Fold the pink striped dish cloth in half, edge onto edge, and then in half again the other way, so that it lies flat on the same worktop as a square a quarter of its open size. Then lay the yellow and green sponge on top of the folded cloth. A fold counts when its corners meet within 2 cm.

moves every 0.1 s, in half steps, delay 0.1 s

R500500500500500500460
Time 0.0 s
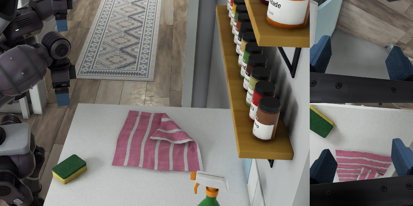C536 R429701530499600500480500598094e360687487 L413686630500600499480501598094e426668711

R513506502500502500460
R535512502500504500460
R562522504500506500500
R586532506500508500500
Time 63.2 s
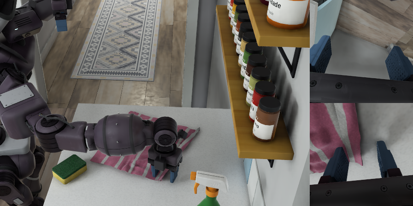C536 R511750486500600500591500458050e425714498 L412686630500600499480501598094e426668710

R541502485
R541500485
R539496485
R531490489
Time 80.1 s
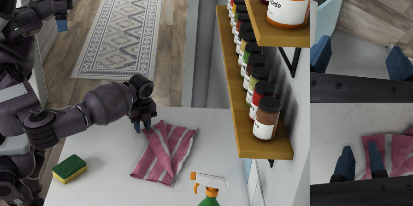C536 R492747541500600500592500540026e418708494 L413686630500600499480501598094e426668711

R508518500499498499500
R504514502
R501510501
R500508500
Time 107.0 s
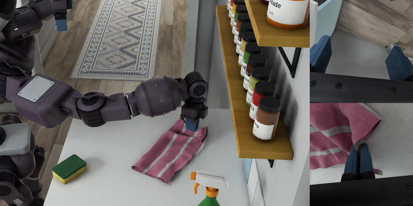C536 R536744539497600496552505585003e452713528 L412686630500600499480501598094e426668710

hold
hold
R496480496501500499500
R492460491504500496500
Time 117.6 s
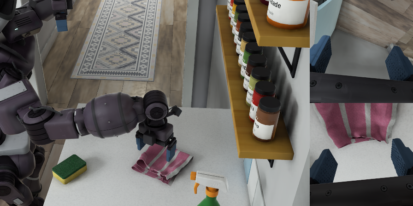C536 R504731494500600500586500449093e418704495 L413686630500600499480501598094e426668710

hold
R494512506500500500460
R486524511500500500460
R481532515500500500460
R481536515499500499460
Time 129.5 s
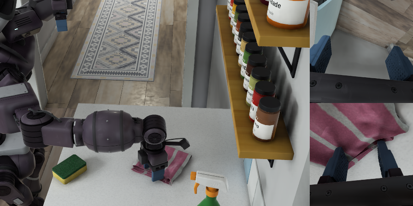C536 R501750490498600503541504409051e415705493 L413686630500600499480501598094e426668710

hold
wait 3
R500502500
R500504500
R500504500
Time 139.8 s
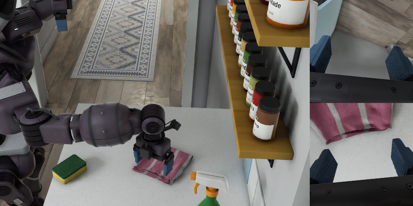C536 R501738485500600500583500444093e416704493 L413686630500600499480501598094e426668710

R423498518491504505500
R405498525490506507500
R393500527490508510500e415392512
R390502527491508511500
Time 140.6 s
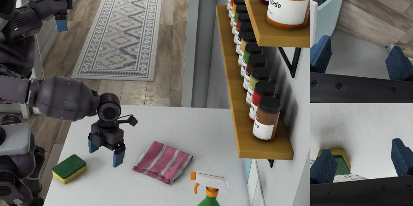C536 R461737495488598485578500437093e384668497 L413686630500600499480501598094e426668710

R403500523490508510500e426492501
R416500519491508511500e437508491
R437498513494506508500e452514488
R457498508494504506500e468516489
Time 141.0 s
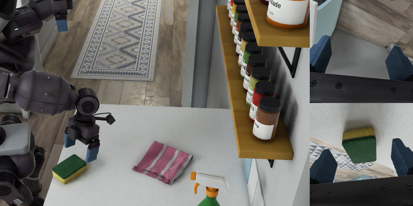C536 R441737500481596479574500433093e369664499 L413686630500600499480501598094e426669710

R479500504e485512493
hold
hold
hold
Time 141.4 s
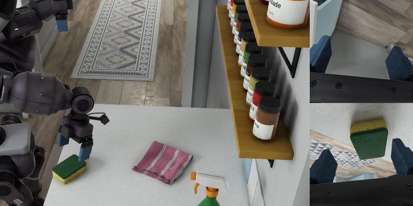C536 R437737500479595477574500432093e364666497 L413686630500600499480501598094e426669710

R495504486e492512491
R489508471e482520487
R483516459e479514492
R480522456500500500497e480504500
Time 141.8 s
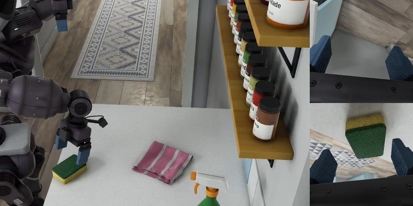C536 R436738496479595477574500432093e362668496 L413686630500600499480501598094e426668710

R485532464e492502500
R491540476e501504499
R495538489e507504496
R499528499500500500497e507504496
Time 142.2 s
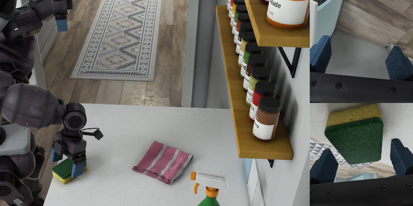C536 R432745489479595477574500432090e360669496 L413686630500600499480501598094e426669710

R500512500
R500504500500500500497
hold
R500500500500500500497
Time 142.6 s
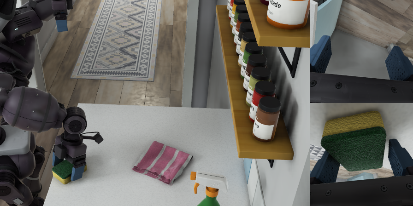C536 R432748489479595477574500432084e361670495 L413686630500600499480501598094e426668710

hold
R500500500500500500497
hold
R500498500500500500497
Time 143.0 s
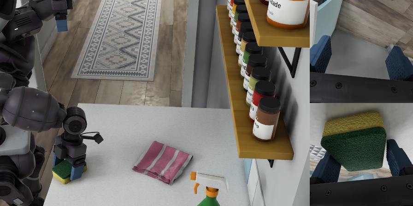C536 R432748489479595477574500432078e361670495 L413686630500600499480501598094e426668710

R500500500
R500500500500500500497
hold
R500500500500500500497
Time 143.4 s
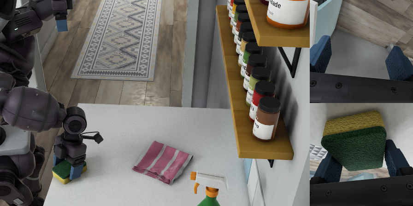C536 R432747489479595477574500432072e361670495 L413686630500600499480501598094e426668710

hold
R500500500500500500497
R500500500
R500500500500500500497
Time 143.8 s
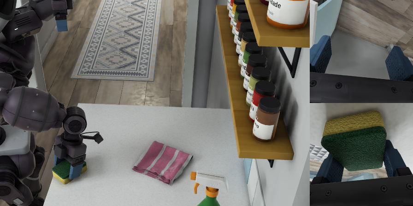C536 R432747489479595477574500432066e361670495 L413686630500600499480501598094e426668710

hold
R500500500500500500497
hold
R500500500500500500497
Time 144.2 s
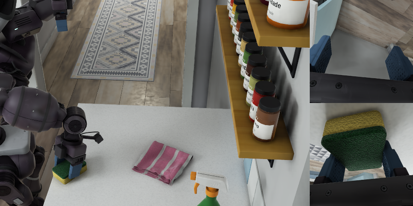C536 R432747489479595477574500432061e361670495 L413686630500600499480501598094e426668710

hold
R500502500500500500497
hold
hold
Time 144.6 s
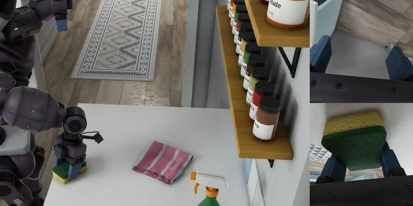C536 R432747489479595477574500432056e361670495 L413686630500600499480501598094e426668710

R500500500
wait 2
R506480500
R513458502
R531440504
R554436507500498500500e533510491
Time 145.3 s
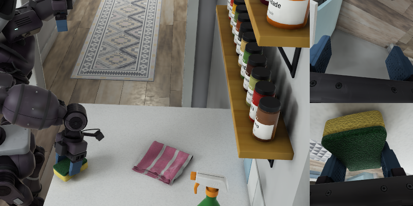C536 R434743490479595477574500432058e361669496 L413686630500600499480501598094e426668710

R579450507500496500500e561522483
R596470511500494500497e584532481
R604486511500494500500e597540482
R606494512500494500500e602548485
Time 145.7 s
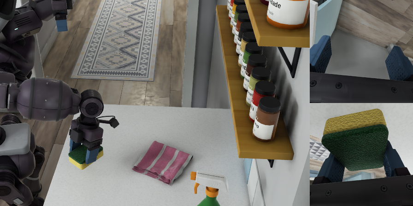C536 R449732491480595477575500434063e372673493 L413686630500600499480501598094e426668710

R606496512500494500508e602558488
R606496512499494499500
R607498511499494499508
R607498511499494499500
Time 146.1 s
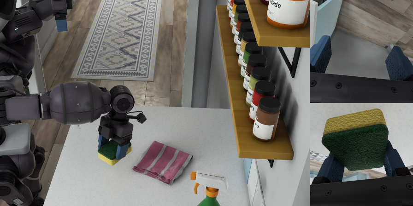C536 R472731494480595477578501437064e394685490 L413686630500600499480501598094e426668710

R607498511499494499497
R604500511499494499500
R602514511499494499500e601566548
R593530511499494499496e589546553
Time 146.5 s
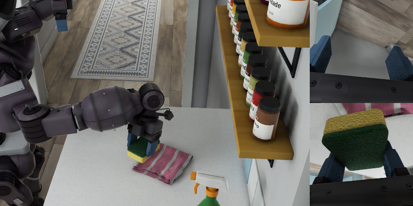C536 R494731497481595476580501440062e418703495 L413686630500600499480501598094e426668710

R568546507e560532540
R540556504497496500497
R518552499
R508538500
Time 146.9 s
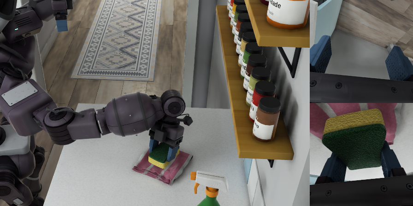C536 R509740499482595475582501443057e432711504 L413686630500600499480501598094e426669710

R501520499
hold
hold
hold
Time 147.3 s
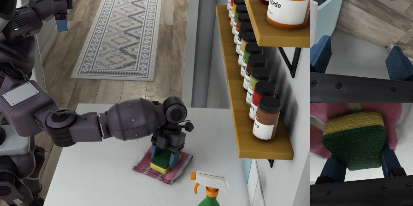C536 R510745499482595475582500443057e432713504 L413686630500600499480501598094e426668710

R500500500500500500523
hold
R500496500
R500494500500500500535
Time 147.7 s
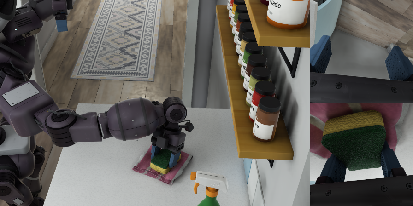C536 R510745499482595475582500443058e432713503 L413686630500600499480501598094e426669710

R500478500
R499456499501500499500
R493430496509500495500
R489414491514500489500
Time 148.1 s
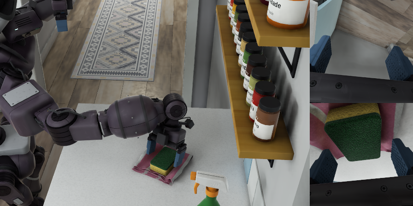C536 R510740499483595475582500443093e432711504 L413686630500600499480501598094e426669710

R485418487522498485500
R483432483524498482500
R485450484524498482500
R489466488523498484500
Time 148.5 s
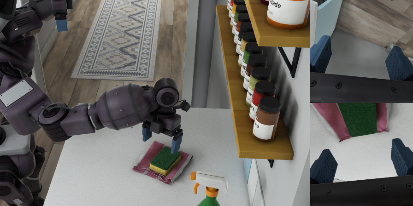C536 R507724496493599489583500444093e428705501 L413686630500600499480501598094e426669710

R494482494516500490500
R499494499506500497500
hold
hold
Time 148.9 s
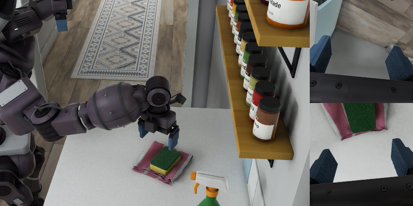C536 R506719494500600501583500444093e424703499 L413686630500600499480501598094e426669710

hold
hold
hold
hold
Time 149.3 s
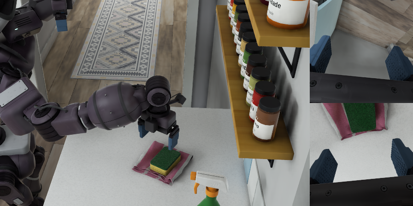C536 R506719494500600500583500445093e424703499 L413686630500600499480501598094e426669710

hold
hold
hold
hold
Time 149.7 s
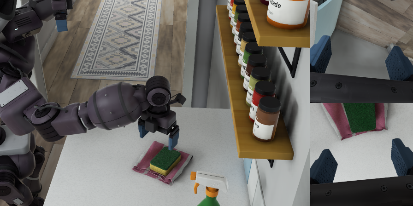C536 R506719494500600500583500444093e424703499 L413686630500600499480501598094e426669710

hold
hold
hold
hold
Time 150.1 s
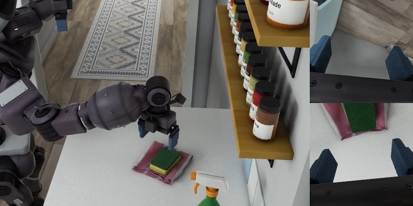C536 R506719494500600500583500444093e424703499 L413686630500600499480501598094e426669710

done
